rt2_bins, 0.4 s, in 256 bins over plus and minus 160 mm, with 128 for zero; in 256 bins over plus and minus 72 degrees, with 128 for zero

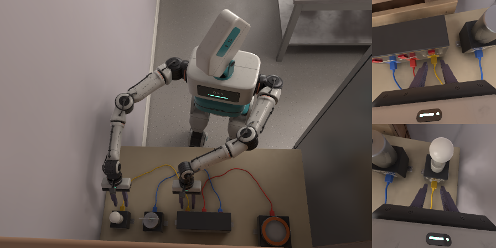R 721 -356 64, 46 9 -88, 21 -98 0, 43. L 651 -34 65, 43 9 -90, 21 -98 0, 43. Base. Camera 866 104 1594, -38 -15 -91, -25 97 -6

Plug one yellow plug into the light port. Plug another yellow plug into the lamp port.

0 109 124 172 128 128 128 99 96 121 167 128 128 128 99 128 128 128
